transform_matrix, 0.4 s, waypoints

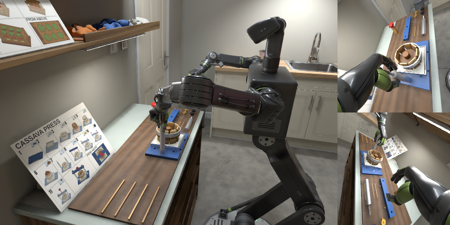R 392 -332 242, 17 22 -96, 56 78 27, 40, tips 15 19 124, 23 75 125, 7 75 125, -10 40 66, -21 40 59. L 465 102 171, -1 1 -100, -58 82 1, 29, tips 15 -25 124, 24 -69 125, 7 -69 125, -10 -41 66, -21 -39 60. Base. Camera 161 1078 699, 25 -88 -40, -96 -27 0
right matrix: -0.811 0.561 0.168 0.392 0.585 0.782 0.217 -0.332 -0.010 0.274 -0.962 0.242; gripper: 0.040; thumb: 0.015 0.019 0.124; index: 0.023 0.075 0.125; middle: 0.007 0.075 0.125; ring: -0.010 0.040 0.066; little: -0.021 0.040 0.059
left matrix: -0.816 -0.578 -0.005 0.465 -0.578 0.816 0.007 0.102 0.001 0.008 -1.000 0.171; gripper: 0.029; thumb: 0.015 -0.025 0.124; index: 0.024 -0.069 0.125; middle: 0.007 -0.069 0.125; ring: -0.010 -0.041 0.066; little: -0.021 -0.039 0.060
base: 0.000 0.000 0.000

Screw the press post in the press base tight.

right matrix: -0.811 0.560 0.168 0.392 0.585 0.782 0.217 -0.332 -0.010 0.274 -0.962 0.243; gripper: 0.041; ring: -0.010 0.041 0.065; little: -0.021 0.039 0.059
left matrix: -0.424 -0.906 -0.013 0.464 -0.906 0.424 0.007 0.103 0.000 0.015 -1.000 0.171; index: 0.023 -0.069 0.125; little: -0.022 -0.040 0.059
